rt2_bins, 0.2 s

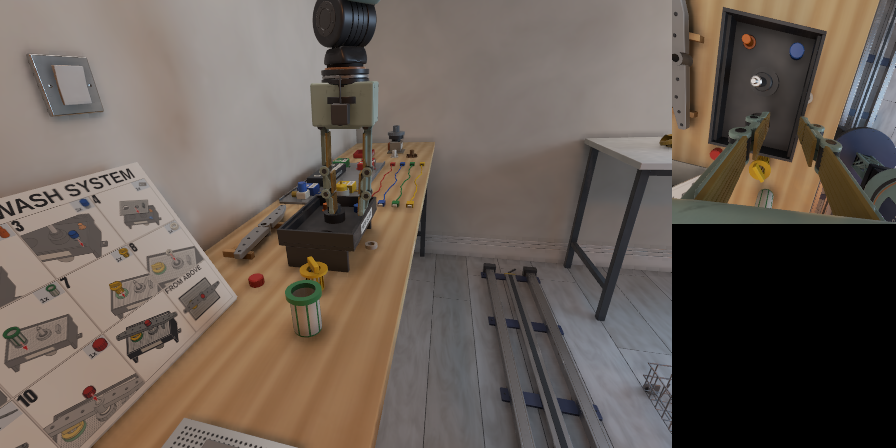R 624 -339 930, 4 0 -100, -100 -9 -4, 50. Base. Camera 426 307 1162, 31 -87 -39, -95 -30 -7

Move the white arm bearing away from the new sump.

0 121 123 128 126 127 181 182 128 128 128
